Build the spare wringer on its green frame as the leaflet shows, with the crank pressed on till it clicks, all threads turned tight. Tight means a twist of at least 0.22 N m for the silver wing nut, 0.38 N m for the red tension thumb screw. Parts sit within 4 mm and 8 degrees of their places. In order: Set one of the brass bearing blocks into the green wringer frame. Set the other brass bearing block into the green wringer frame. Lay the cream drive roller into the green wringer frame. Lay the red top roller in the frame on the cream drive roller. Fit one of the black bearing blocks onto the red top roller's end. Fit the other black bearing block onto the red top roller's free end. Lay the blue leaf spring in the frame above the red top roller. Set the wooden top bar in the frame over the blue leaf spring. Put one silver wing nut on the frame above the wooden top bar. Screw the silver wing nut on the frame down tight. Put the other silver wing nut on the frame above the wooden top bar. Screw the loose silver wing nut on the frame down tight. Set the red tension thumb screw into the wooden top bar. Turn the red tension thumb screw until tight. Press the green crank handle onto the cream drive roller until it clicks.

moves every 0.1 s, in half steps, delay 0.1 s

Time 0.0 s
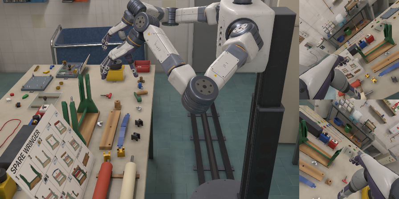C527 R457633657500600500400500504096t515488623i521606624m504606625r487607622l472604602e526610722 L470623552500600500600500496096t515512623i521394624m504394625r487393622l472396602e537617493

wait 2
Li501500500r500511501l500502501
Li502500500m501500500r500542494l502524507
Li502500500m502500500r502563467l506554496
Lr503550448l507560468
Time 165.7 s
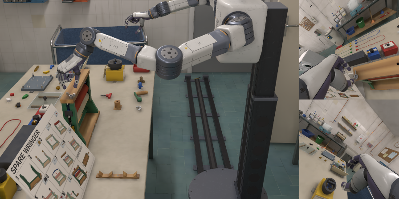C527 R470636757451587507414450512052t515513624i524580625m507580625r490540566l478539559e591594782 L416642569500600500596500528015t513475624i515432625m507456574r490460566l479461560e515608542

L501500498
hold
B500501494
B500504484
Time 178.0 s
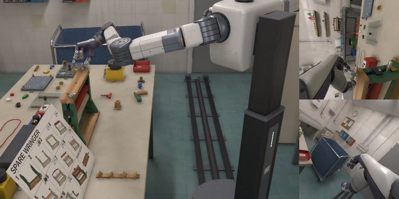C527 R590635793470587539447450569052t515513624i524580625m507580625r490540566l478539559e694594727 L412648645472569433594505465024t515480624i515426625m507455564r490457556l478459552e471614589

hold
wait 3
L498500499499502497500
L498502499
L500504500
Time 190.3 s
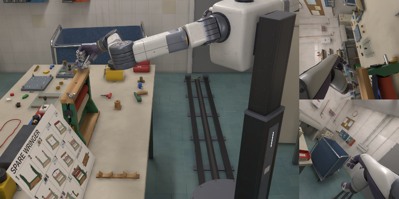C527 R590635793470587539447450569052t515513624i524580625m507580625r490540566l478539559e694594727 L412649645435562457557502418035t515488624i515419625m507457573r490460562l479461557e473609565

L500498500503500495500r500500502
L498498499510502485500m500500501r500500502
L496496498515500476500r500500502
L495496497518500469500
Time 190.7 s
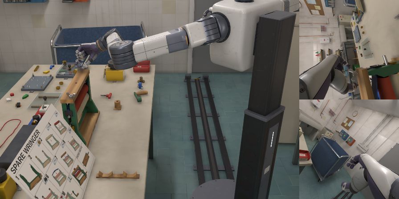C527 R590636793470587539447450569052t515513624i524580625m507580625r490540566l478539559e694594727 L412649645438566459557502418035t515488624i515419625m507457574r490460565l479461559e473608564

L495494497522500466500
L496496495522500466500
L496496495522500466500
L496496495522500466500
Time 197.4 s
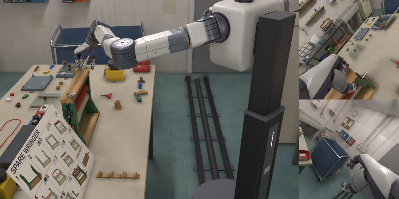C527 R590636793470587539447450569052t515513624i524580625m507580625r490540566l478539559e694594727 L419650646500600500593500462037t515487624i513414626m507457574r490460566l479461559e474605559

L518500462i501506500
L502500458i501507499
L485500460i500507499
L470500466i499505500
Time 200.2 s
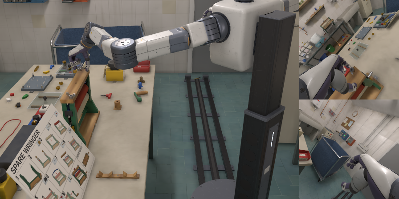C527 R590636793470587539447450569052t515513624i524580625m507580625r490540566l478539559e694594727 L414651641501600500593499462034t515487624i514419625m507457574r490460566l479461559e475605557

Li501498500
Li501500500
L500500504500496500500t500488500i501512500
L500498504500490500500i501513500
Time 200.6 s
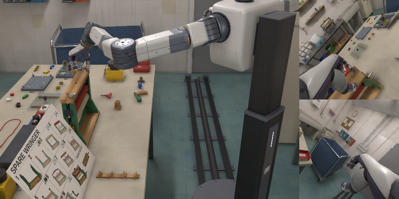C527 R590635793470587539447450569052t515513624i524580625m507580625r490540566l478539559e694594727 L414651641500600500593500462035t515487624i515417625m507457574r490460566l479461559e475605557

L499498506500486500500t500489500i501512500
L498498508500486500500t500500499i501502500
L498500508500484500500t500495499i501507499m500500499r500500499l500500499
L498500508499484502500t501489497i502513497m500500497r500500497l501500497
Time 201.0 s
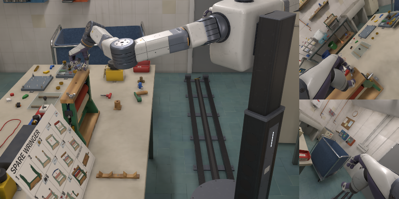C527 R590635793470587539447450569052t515513624i524580625m507580625r490540566l478539559e694594727 L413651642501600500596499471019t515477624i515428625m507457574r490460566l479461559e474605560

L498500508500484500500t501484496i502516496
L498500508500484500500t501487497i502514497m500500497r500500497l501499497
L496498507502484501500t502487497m500500497r500500497l501499497
L495500509500484500500t503485496i501512497m500500497
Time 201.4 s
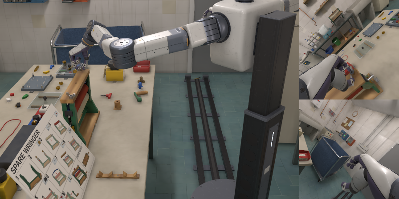C527 R590635793470587539447450569052t515513624i524580625m507580625r490540566l478539559e694594727 L413651642500600500599500483011t514472623i516435624m507457571r490460562l479461556e473606563

L494500511500484500500t504484496m500500497r500500497l500500498e495498518
L493502510500484500500t503485496m500500497l500500498e494496520
L491502509500488500500t504486497i501506499m500500497r500499497l500500498
Lt505487497i501503499m500500497l500499498
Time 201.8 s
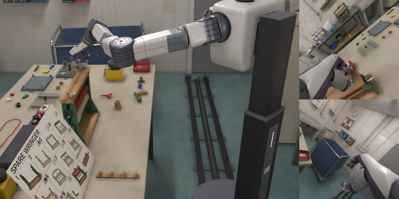C527 R590635793469587539447450568052t515513624i524580625m507580625r490540566l478539559e694594727 L412650643500600500600500495010t511473624i516440623m507457567r490460559l479460553e472606566

L494504508500514500500t506489498i501500500m500500497r500499498
L494504508500542500500t507492499i500497501m500499498
L495504506502564501500t506494499i499494502r499499499l500499500
L495504509503572499500t504495499i499493502m500499501r499499500
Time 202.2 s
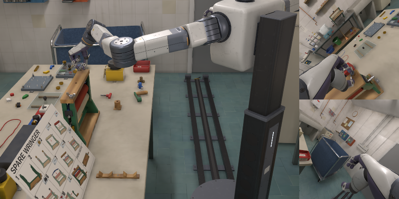C527 R590635793469587539447450568052t515513624i524580625m507580625r490540566l478539559e694594727 L412650643500600499597500477012t513475624i516441623m507456563r490459557l479459551e473606564

L495504509503572499500t502496499m499500503r500499502l500500502
L497506510500574500500m499500504r500500503l501501503
L499506511500574500500m500501504r500501503
L501506512500574500500t501494499i500495501
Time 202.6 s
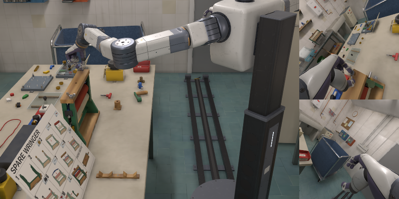C527 R590635793469587539447450568052t515513624i524580625m507580625r490540566l478539559e694594727 L411650642500600499578500438012t514475624i516440623m506456566r490458559l478459553e475605558

L502506513503574499500t501492499i500498501m500499500r500500499
L504506513501574498500t501491498i501499500m500499498r500499498l500499498
L506504514501576498500t501490498i501501500m500500497r500499497
L510504514501576498500i500502500m500500497l500499498
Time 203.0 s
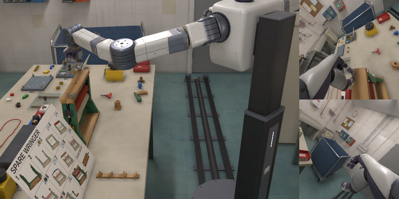C527 R590635793470587539447450568052t515513624i524580625m507580625r490540566l478539559e694594727 L410650642500600500533500405006t515469623i516440623m507456566r490458559l479459553e474606561

L514504512500560500500t500498500i500499501r500499498e488506548
L518504509498534499500t500501501i500497502r500500499e492496528
Lt499503501i499495502m500500501r500500501l500501501e497498510
Lt500507502i499489503m500501510r500502509l501502508
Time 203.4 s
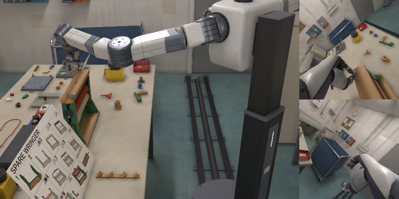C527 R589636793470587539447451569052t515513624i524580625m507580625r490540566l478539559e694594727 L409650643500600501501501400002t516466623i516442623m507456564r490458557l478458552e472607570

Li499488502
L518506509498504499500t500505501i499487502l500501505
L517506511498502499500i499487502
Li499487503
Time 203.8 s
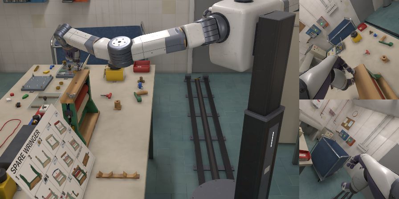C527 R589635793470587539447450568052t515513624i524580625m507580625r490540566l478539559e694594727 L409650642500600501502501400010t515473625i515438624m507457573r490460566l479461559e472607570

Li499487503
L504498505500500500500i499487502
L504498505i499487502
Li500489501
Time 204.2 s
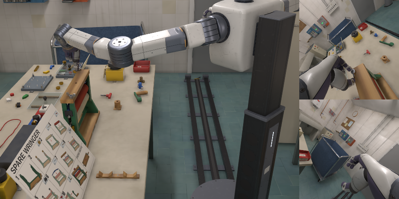C527 R590635793470587539447450568052t515513624i524580625m507580625r490540566l478539559e694594727 L409650642500600501503501400013t515473625i515433626m507457574r490460566l478461559e472607569

Li501494500
Li501495500
L506496505500500500500i501496500
L506484505500492500500i501497500
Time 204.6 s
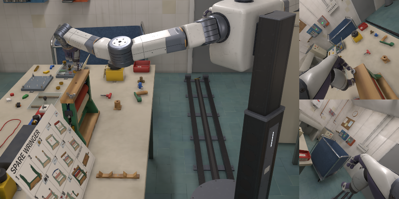C527 R590635793470587539447450569052t515513624i524580625m507580625r490540566l478539559e694594727 L409650642500600501503501400016t515474625i514429626m507457574r490460566l478461559e472607569

L506474505500484500500i501498500
L508474506500474500500i501500500
L507484504500468500500i500503500
L506496501500464500500i500505500
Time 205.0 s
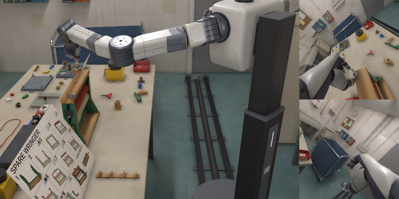C527 R590636794469587539447450569052t515513624i524580625m507580625r490540566l478539559e694594727 L410646644500600500517500402016t515474625i515427626m507457574r490460566l478461559e472605566

L504500502500464500500i500505500
L503500504500464500500i500504499
L504500505500466500500
L505500503500472500500
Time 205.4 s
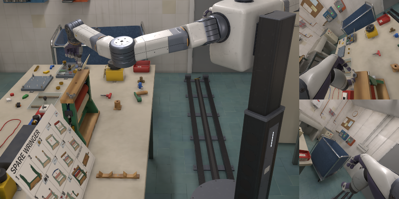C527 R590635793470587539447450569052t515513624i524580625m507580625r490540566l478539559e694594727 L411645644499600500542500409013t515474625i515433626m507457574r490460566l478461559e473604561

L504498502500480500500
hold
L500500500500496500500
hold
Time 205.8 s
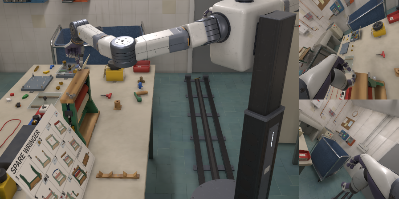C527 R590635793470587539447450569052t515513624i524580625m507580625r490540566l478539559e694594727 L412645644499600500553500415013t515474625i515433625m507457574r490460566l478461559e474604559

hold
hold
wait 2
L500502500500490500500
L500502500499478497500
